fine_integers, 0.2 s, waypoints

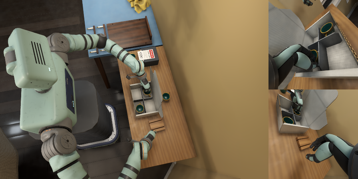R 439 -250 134, 0 0 -100, 82 58 0, 21, tips 13 22 104, 18 56 105, 3 56 105. L 487 69 47, 0 0 -100, -50 87 0, 3, tips 13 -31 105, 18 -46 106, 3 -47 105. Base. Camera 340 -316 1127, 7 34 -94, 98 -19 0
43893,-25001,13372,-14451,-27842,-35,2124,1297,2249,10425,1805,5624,10488,295,5643,10461,48724,6901,4718,8124,-30310,31,304,1250,-3052,10457,1756,-4580,10551,347,-4651,10483,0,0,0

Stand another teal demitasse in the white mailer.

43886,-24997,13382,-14454,-27846,-28,2134,1298,2227,10427,1802,5630,10486,297,5651,10458,48722,6888,4688,8128,-30310,28,903,1250,-2653,10457,1756,-5077,10550,347,-5104,10481,-8,-3,1
